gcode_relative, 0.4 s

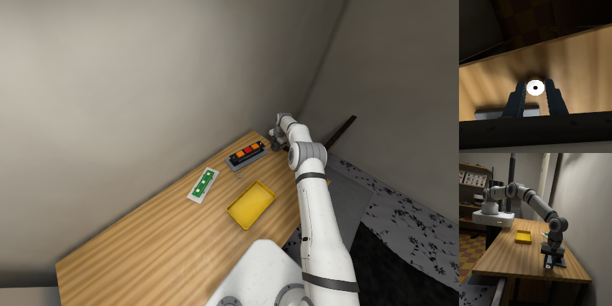R 645 464 904, 0 -1 -100, -21 -98 1, 28. Base. Head 45 50. Camera -21 205 1633, 46 45 -77, 71 -71 0

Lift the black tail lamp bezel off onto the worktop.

G91 G1 X-0.2 Y0.4 Z3.3 A0.0 B0.0 C0.0 S35.9
